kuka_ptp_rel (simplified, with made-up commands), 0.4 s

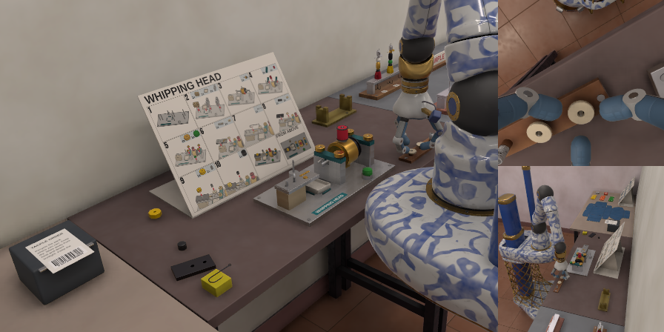R joints 38 23 -4 132 3 24 -75, 307 -223 25, 0 0 -100, 87 50 0, 36, tips 0 -26 133, 22 13 133, -22 13 133. Torso joints 501. Base. Camera -265 811 581, 67 -59 -45, -69 -71 -9

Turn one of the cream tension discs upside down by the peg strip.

PTP_REL {A1 0.26, A2 1.55, A3 0.24, A4 -0.05, A5 0.22, A6 -1.49, A7 -0.24}
GRIP(33.5)
SET_thumb({thumb_x 0.0, thumb_y 2.6, thumb_z -0.2})
SET_index({index_x -2.1, index_y -1.6, index_z -0.1})
SET_middle({middle_x 2.0, middle_y -1.5, middle_z 0.0})
